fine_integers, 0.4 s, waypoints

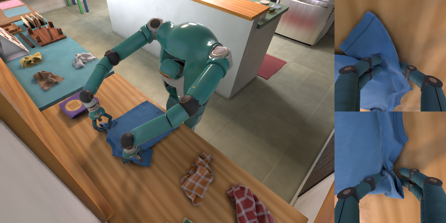R 564 -123 814, -8 24 -97, 98 -16 -13, 35, tips 0 -27 146, 12 26 147, -12 26 147. L 570 155 811, -11 -19 -98, 99 -3 -10, 34, tips 0 26 146, 12 -25 147, -12 -25 147. Base. Camera 806 661 1761, -46 -48 -74, -72 70 0
56400,-12339,81365,-22279,-18589,-1269,3522,0,-2676,14555,1152,2553,14653,-1152,2558,14683,57003,15478,81073,21862,21484,-3191,3408,0,2630,14589,1152,-2475,14674,-1152,-2502,14666,0,0,0

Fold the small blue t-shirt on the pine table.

59854,-12825,82003,-23943,-19000,-2149,3923,0,-2861,14555,1152,2770,14658,-1151,2728,14683,62126,15019,81140,21459,21094,158,3489,0,2653,14586,1151,-2504,14668,-1151,-2532,14660,1,3,0
